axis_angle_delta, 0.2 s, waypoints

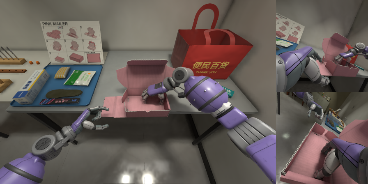R 532 -83 777, 1 1 -100, 15 99 1, 70, tips 15 4 124, 21 90 125, 4 89 125, -12 90 121. L 417 149 812, 22 -87 -43, -94 -8 -32, 40, tips 15 -9 124, 15 -84 125, 6 -43 74, -10 -40 66. Base. Head 0 49. Camera 176 0 1265, 66 0 -75, 0 -100 0

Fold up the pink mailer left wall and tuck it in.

right position: 0.0 -0.1 -1.4; rotation: -0.44 0.90 0.02 0.6; gripper: 6.9; thumb: -0.4 0.4 0.0; middle: -0.2 0.6 0.2; ring: 0.0 0.0 0.0
left position: -1.0 -0.2 -1.1; rotation: -0.79 0.23 0.57 8.8; thumb: 0.0 -0.1 0.0; index: 0.0 0.0 0.0; middle: 0.0 0.0 0.0; ring: 0.0 0.0 -0.1
base: 0.0 0.0 0.0
